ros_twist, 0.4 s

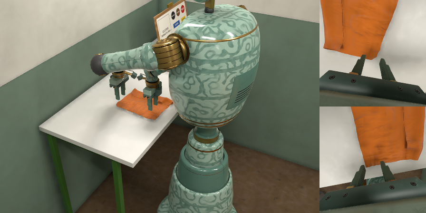R 287 77 70, 0 0 -100, 25 -97 0, 44. L 479 128 72, 0 0 -100, -26 97 0, 41. Base. Camera -742 1105 1075, 57 -59 -57, -72 -69 0

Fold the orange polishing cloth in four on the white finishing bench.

right_twist: {linear: {x: 0.001, y: 0.003, z: -0.077}, angular: {x: 0.00, y: 0.00, z: 0.00}}
right_gripper: {position: 0.044}
left_twist: {linear: {x: 0.009, y: -0.010, z: -0.077}, angular: {x: 0.00, y: 0.00, z: 0.00}}
left_gripper: {position: 0.041}
cmd_vel: {linear: {x: 0.000, y: 0.000}, angular: {z: 0.000}}
